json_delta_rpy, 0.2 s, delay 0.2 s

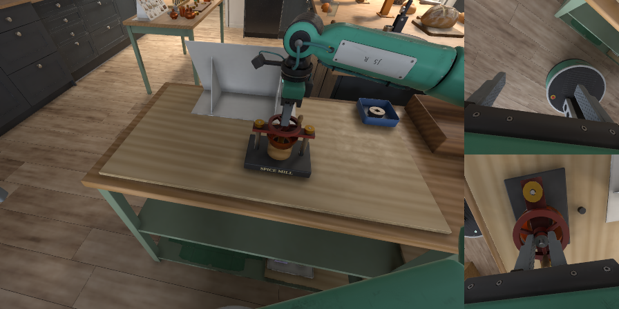R 569 -259 172, 0 0 -100, 92 -39 1, 21. L 436 420 191, 0 0 -100, 0 -100 0, 110. Base. Camera 133 -16 525, 68 -15 -72, -21 -98 0

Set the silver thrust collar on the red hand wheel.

{"right": {"grip": 0.32}}
